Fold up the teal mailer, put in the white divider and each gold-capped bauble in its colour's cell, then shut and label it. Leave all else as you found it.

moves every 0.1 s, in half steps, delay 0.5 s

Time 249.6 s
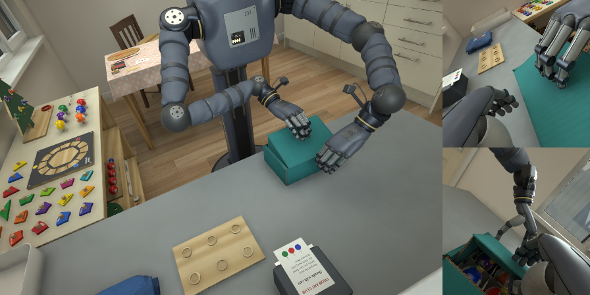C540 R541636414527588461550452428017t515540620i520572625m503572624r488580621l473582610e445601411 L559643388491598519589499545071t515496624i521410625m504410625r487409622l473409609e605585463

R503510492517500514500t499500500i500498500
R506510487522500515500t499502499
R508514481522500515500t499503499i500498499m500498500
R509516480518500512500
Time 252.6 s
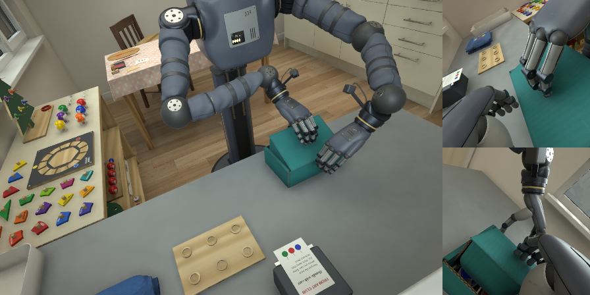C540 R542635411509599486557483419065t515508624i521588625m504589625r487583621l473585610e448593406 L559643388491598519589499545072t515497624i521410626m504410625r487409622l473409609e605585463

Rt500508500m500496500
Rt500510500i500493500l500499500
Rr500499500
Rt500505499i500494500
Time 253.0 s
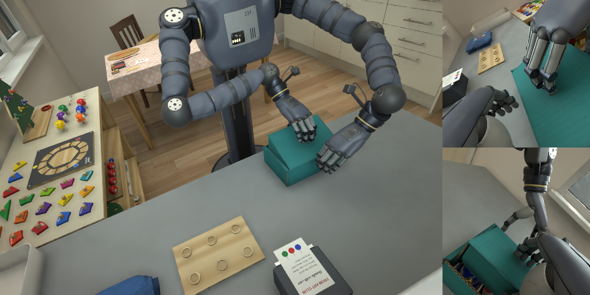C540 R542635412507599490557488419063t516509625i521587625m504588625r487582621l472583609e449593406 L559643388491598519589499545072t515497624i521410626m504410625r487409622l473409609e605585463

Rt500502499i500495500r500499500
Rt500500499i500496500m500497500
R496504502498498499500t500499500
R494502506495496497500i500497500m500498500
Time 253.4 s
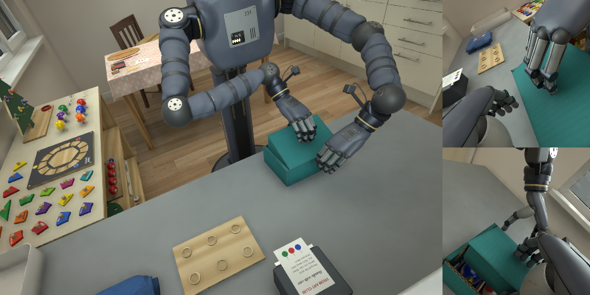C540 R542635413507599490557488419059t515513625i521587625m504588625r488581621l472583609e449593406 L559643388491598519589499545072t515497624i521410626m504410625r487409622l473409609e605585463

R492500509492498494500
R491500513490500493500t499501500i500498500e493504503
R493504514488500492500e493506503
R494506513490500493500t499500500
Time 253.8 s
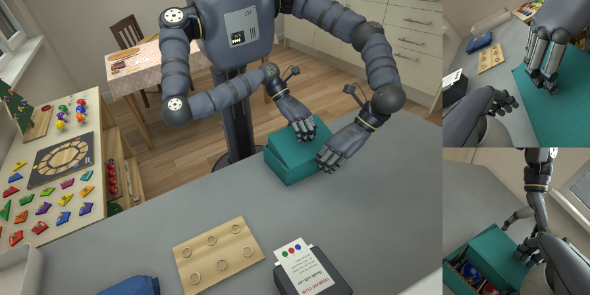C540 R542635413507599490557488419060t515511624i521586625m504587625r488580621l472582609e448593406 L559643388491598519589499545072t515497624i521410626m504410625r487409622l473409609e605585463

R495510511492498494500
R496512509493498496500
R496512507495500497500
R497512505
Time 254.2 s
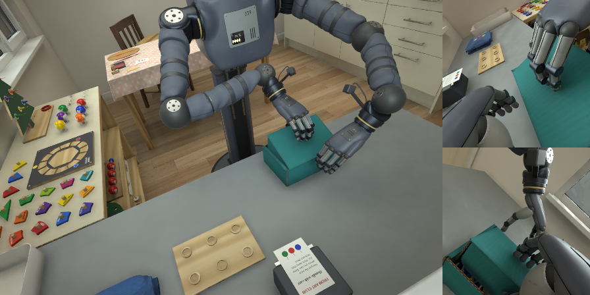C540 R540634415512598483557480421060t516510624i521586625m504586625r488580621l472582609e447594407 L559643388491598519589499545072t515497624i521410626m504410625r487409622l473409609e605584463

R499510502498500499500
R500508500498500499500
hold
hold
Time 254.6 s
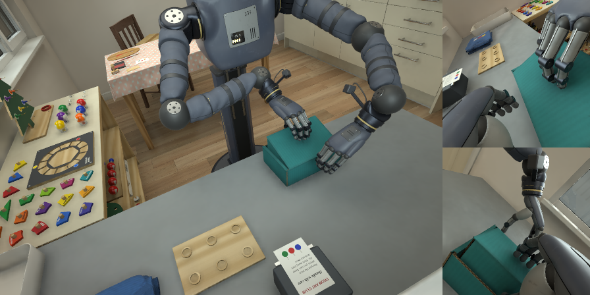C540 R539636416516596478557473422061t515510624i521586625m504586625r488580621l472582609e446597408 L559643388491598519589499545072t515497624i521410626m504410625r487409622l473409609e605585463

R500502493498500499500
R501502488495500497500
R504502483
R506502480
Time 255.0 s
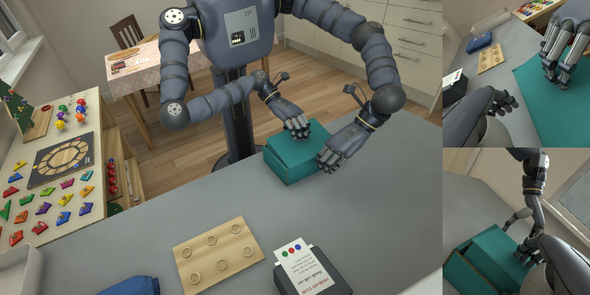C540 R539638417517596476556470423061t515510624i521585625m504586625r488580621l472582609e445598409 L559643388491598519589499545072t515497624i521410626m504410625r487409622l473409609e605585463

R508502481502502501500
R507502486503502502500
R506502487503500502500
R506504484503500502500
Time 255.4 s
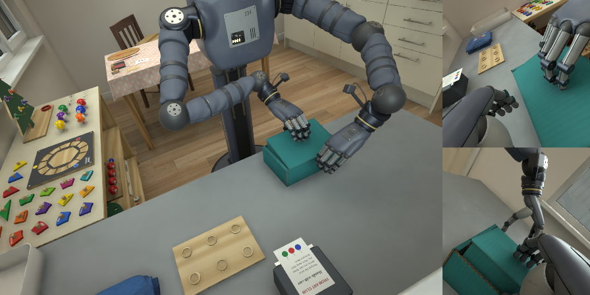C540 R539638415518595474556468423061t515509624i521585625m504585625r488580621l472582609e444598409 L559643389491598519589499545072t515497624i521410626m504410625r487409622l473409609e605585463

R507504483503500502500i500501500
R507504483505500503500e504488493 Li501500499
R506504484505500503500e506486492
R506504484503500502500t500506500i500499500e503492495
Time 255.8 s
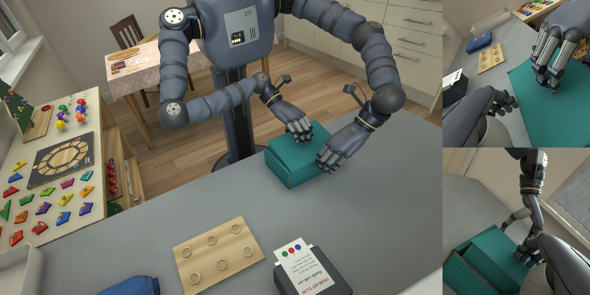C540 R541638412517595475556469423062t515508624i521584625m504585625r488580621l472582609e445597408 L559643389491598519589499545072t515497624i521410626m504410625r487409622l473409609e605585463

R506504487503500502500t500509500i500497500m500499500 Lt500499500
R505504489t500511500
Li502500501
Rt500509500i500499500
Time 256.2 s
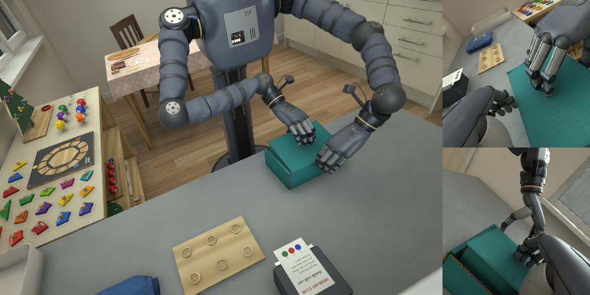C540 R542638410516596478556473422064t516505624i521585625m504585625r488580621l472582609e446595407 L559643388491598519589499545072t515497624i520410625m504410625r487409622l473409609e605585463

Rt499508500 Lt502500501
Rt499507500 Li503500500
Ri500500501m500501500
R502502494502498504500t499506500 Lt502499500
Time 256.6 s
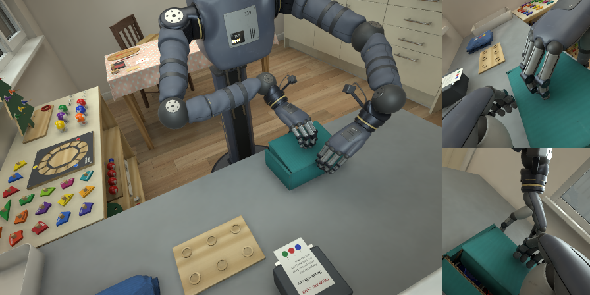C540 R543638408515597479557475422064t516505624i521583625m504585625r488580621l472582609e446594407 L559643388491598519589499545072t514497624i520410625m504410625r487409622l473409609e605585463

R501500496i500501500 Li503500500
R498498503502498501500t499507501
R494496513500498500500t499511500i500498500m500499500
R490494518498500499500
R490492522497500498500t500508500i500497500 Lt500500499
R489494527i500497500m500498500r500499500l500499500
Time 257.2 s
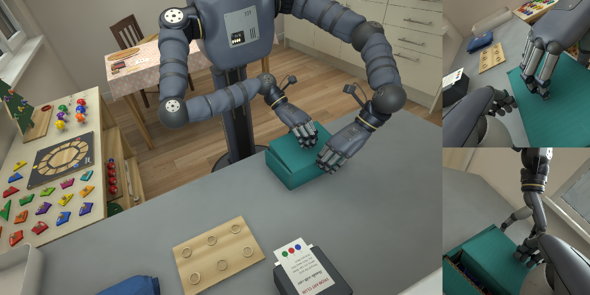C540 R543638408514597480557476422066t516504624i521584626m504585625r488580621l472582609e446594406 L560643388491598519589499545072t515497625i520410625m504410625r487409622l473409609e605584463

R489494527502500501500t500503500r500498500l500498500 Lt499501500
R491496520507500504500t500501500 Li499500500
R495496514508500506500 Li498500500
R497498508507498504500t500497500i500501500m500500501r500507500l500505501
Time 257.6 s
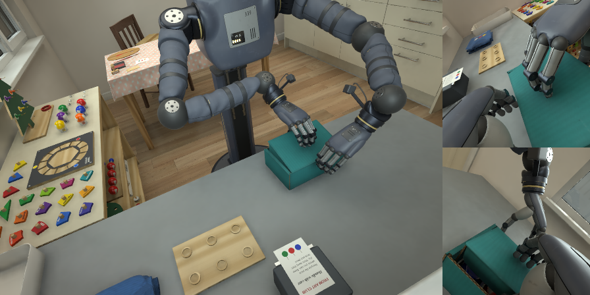C540 R541637411515597479557475422059t515511624i521584625m504585625r488580621l472582609e445595407 L559643388491598519589499545071t516496625i523410625m504410625r487409622l473409609e605585463

Rt500495500i500502500m500501500l500507500
Rr500506500
hold
hold
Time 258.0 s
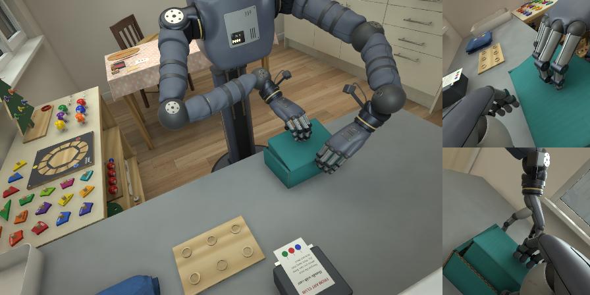C540 R539636415514597481558477422056t515513624i521584625m504584625r488578622l472581609e445595407 L559643388491598519589499545072t515497624i523410625m504410625r487409622l473409609e605585463

hold
R500498500498502499500
R500496500497502498500m501500501
hold
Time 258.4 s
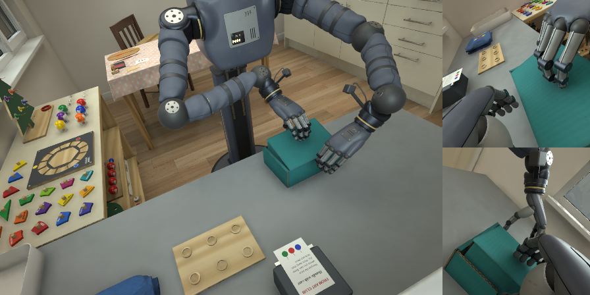C540 R539636416512598483559479422061t515509624i521585625m504585625r488586622l472587609e445595407 L559643388491598519589499545072t515497625i521410625m504410625r487409622l473409609e605585463

hold
hold
R500502500m499500499
R500506500503500502500
R500510500507500504500
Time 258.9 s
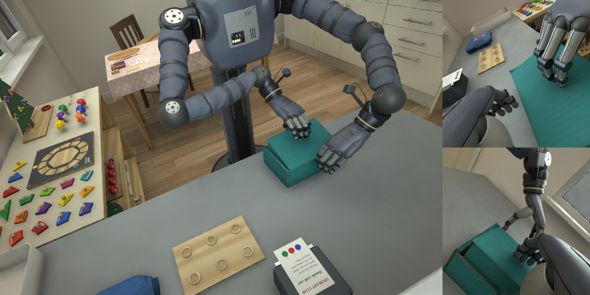C540 R539635416513597482558477422062t515508624i521585625m505585626r488586622l472587609e445595407 L559643388491598519589499545072t515497625i521410625m504410625r487409622l473409609e605585463

R500512500507500504500
R499514502508500506500m500500501
R499514502508500506500
R500514500508500506500
R500514500508500506500
R500512500508500506500
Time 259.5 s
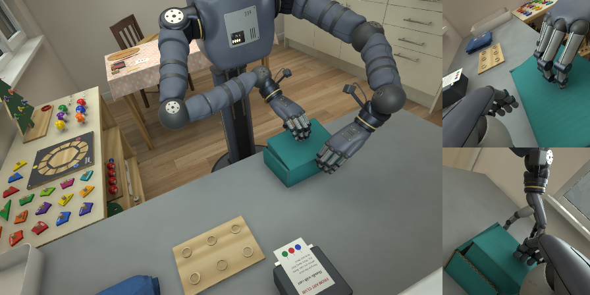C540 R539637416512598484558481421062t515508624i521585625m504585625r488586622l472587609e446596407 L559643388491598519589499545072t515497625i521410625m504410625r487409622l473409609e605585463

R500510500
hold
R499504502502500501500
hold
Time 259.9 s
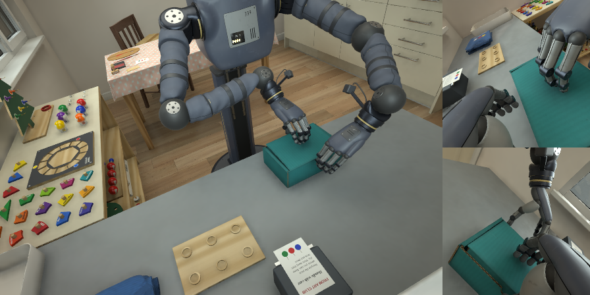C540 R539639417508599490559487420062t515508624i521585625m504585625r488586622l472587609e446596407 L559643388491598519589499545072t515497625i521410625m504410625r487409622l473409609e605585463

R499502502t500498500i500502500m501502500r500502500l500503500 L500498500t500498500i500503500m500503501r500502500l500503501
R500484500t500489500i500511500m501512500r500511500l501507498 L506480502500498500500t500490500i500511500m500511501r500510500l500511501
R499462497t500481499i500517500m501522499r500519500l500512495e505478489 L517454504500494500500t500489500i500512500m500512500r500511500l500511500
R487444479498504499500i500512500m500517500r500515500e491468484 L532442521498480492500t500489500i500512500m500512500r500511500l499509499
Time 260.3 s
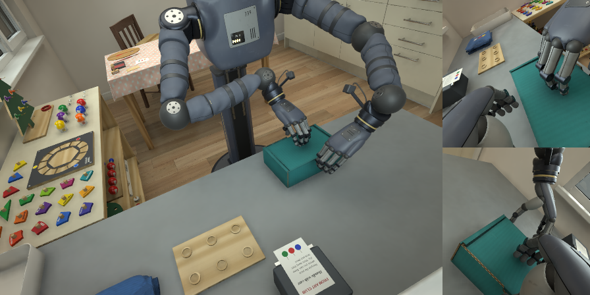C540 R539640417506600492559490420062t515508624i521585625m504586625r488586622l472587609e446596408 L559643389491598519589499545072t515497625i521410625m504410625r487409622l473409609e605585463

R469440457497512498500t500492499i500507499m499507500e471462483 L542444541500466483500t500490500i500512500m500512500r500512500l499509499
R449448432494520498500m499499500l499507497 L551458561499454473500t500490500i500512500m500512500r500513500l500512500
R441458416492524497500l499506497 L554472570500448468500t500490500i500512500m500513500r500513500l500513500
R441468419492524497500 L546482565500454471500t500489500m500506500l500505500
R449476432495520497500 L534488550501464477500t500489500i500506500m500506500r500506499l500505500
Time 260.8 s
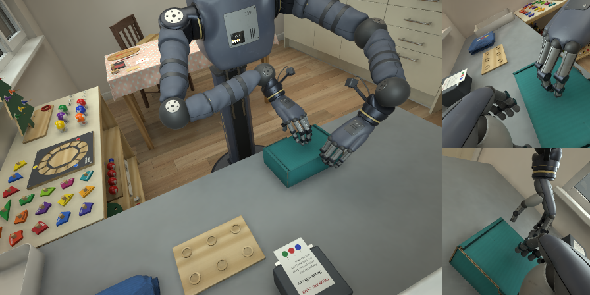C540 R538634415506600492558490419096t515491624i521602625m505605625r487603622l473596606e446592406 L563635390492598518586498551048t515486625i521423625m504423625r487421622l473422609e611581466

R469486457497512498500 L519494529500478486500t500493498i500505499m500504499r500504499
R488494482 L508498510t500498500i500502500m500502500r500502500l500502500
L502500501t500493498i500504499m500502499r500501500l500501500
Lt502479493i499510497m500505498
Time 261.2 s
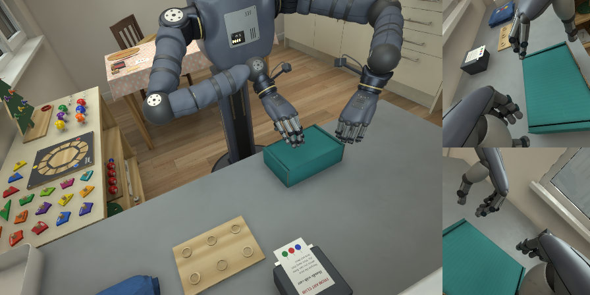C540 R526624399506599487544485412096t515489623i521604625m504604625r487605622l472602604e434586404 L574629403507598517562483576021t515474625i521437626m504438626r487436622l472435609e625572482

Lt500499500i500501500m500501500
Lt501493497i500504498m500502499
Ri501501500m501501500r500485501l500496502 Lt502483492i499510496m500504498
Rt500499499i502502499m502501500r500456491l503470506 Lt503475487i499513494m500507497
